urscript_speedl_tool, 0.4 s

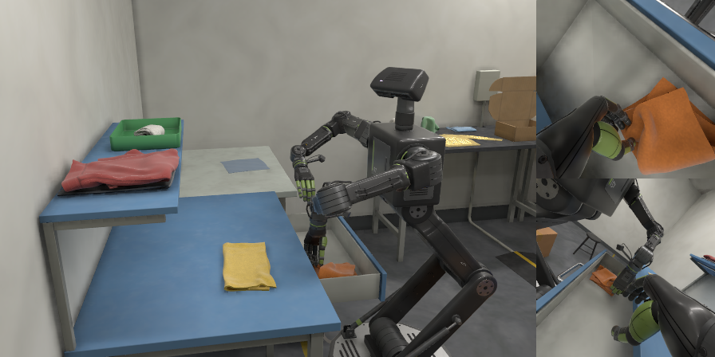R 161 692 1814, 6 94 -34, 13 -35 -93, 56, tips 15 11 124, 21 83 125, 4 83 125, -13 83 121, -28 86 109. L 181 842 1541, 0 82 -57, 9 -57 -82, 23, tips 14 -28 124, 21 -66 125, 4 -66 125, -13 -66 122, -27 -68 109. Base. Camera 1574, 0 31 95, 100 1 0

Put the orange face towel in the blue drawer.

speedl(in_tool([0.000, 0.000, 0.000, 0.00, 0.00, 0.00]), a=5) # right
rq_move(105) # right
set_thumb([0.000, 0.000, 0.000]) # right
set_index([0.000, 0.000, 0.000]) # right
set_middle([0.000, 0.000, 0.000]) # right
set_ring([0.000, 0.000, 0.000]) # right
set_little([0.000, 0.000, 0.000]) # right
speedl(in_tool([-0.001, 0.003, 0.003, 0.12, -0.04, 0.02]), a=5) # left
rq_move(190) # left
set_thumb([0.000, 0.000, 0.000]) # left
set_index([0.000, -0.004, 0.000]) # left
set_middle([0.000, -0.004, 0.000]) # left
set_ring([0.000, -0.004, 0.000]) # left
set_little([0.000, -0.004, 0.000]) # left
set_base([0.000, 0.000, 0.000])
